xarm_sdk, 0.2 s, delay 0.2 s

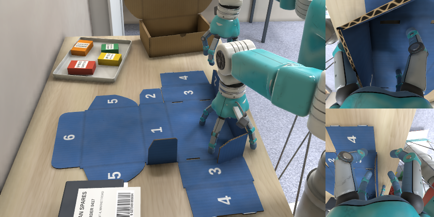R 336 -260 91, 8 -1 -100, -62 78 -6, 66, tips 0 -42 123, 38 0 123, 0 37 123, -37 0 123. L 397 -21 14, -3 0 -100, 78 63 -3, 126, tips 0 73 123, 71 0 123, 0 -71 123, -71 0 123. Base. Camera 698 552 573, -18 -77 -61, -97 23 0
right.set_servo_cartesian([336.3, -260.1, 91.3, -176.8, 3.0, -141.1])
right.set_gripper_position(447)
right.move_thumb(0.0, -42.4, 123.2)
right.move_index(37.7, 0.0, 123.4)
right.move_middle(0.0, 37.3, 123.5)
right.move_ring(-36.5, 0.0, 123.3)
left.set_servo_cartesian([397.3, -21.2, 14.1, -178.5, -1.0, 128.7])
left.set_gripper_position(850)
left.move_thumb(0.0, 72.5, 122.6)
left.move_index(71.3, 0.0, 123.4)
left.move_middle(0.0, -71.0, 123.0)
left.move_ring(-71.3, 0.0, 123.2)
base.move(0.0, 0.0, 0.0)

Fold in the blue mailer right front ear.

right.set_servo_cartesian([357.4, -262.7, 38.5, -177.2, 2.7, -141.1])
right.set_gripper_position(397)
right.move_thumb(0.0, -36.9, 122.9)
right.move_index(36.6, 0.0, 122.6)
right.move_middle(0.0, 36.5, 122.7)
right.move_ring(-37.3, 0.0, 122.9)
left.set_servo_cartesian([398.0, -20.2, -1.7, -175.2, -2.9, 128.1])
left.set_gripper_position(775)
left.move_thumb(0.0, 59.0, 126.7)
left.move_index(71.0, 0.0, 123.1)
left.move_middle(0.0, -70.2, 122.5)
left.move_ring(-71.8, 0.0, 123.2)
